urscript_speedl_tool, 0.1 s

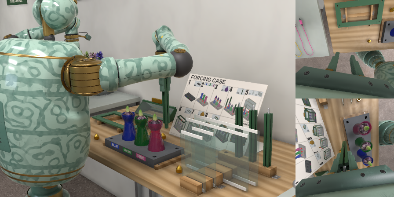R 54 346 1534, -1 100 -5, -77 -3 -63, 20. L -371 283 1843, 0 100 0, 36 0 -93, 34. Base. Camera 600, -1 24 97, 100 5 0

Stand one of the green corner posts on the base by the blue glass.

speedl(in_tool([-0.233, 0.050, -0.010, -0.04, 0.05, 0.00]), a=5) # right
rq_move(255) # right
speedl(in_tool([0.000, 0.000, 0.000, 0.00, 0.00, 0.00]), a=5) # left
rq_move(177) # left
set_base([0.000, 0.000, 0.00])
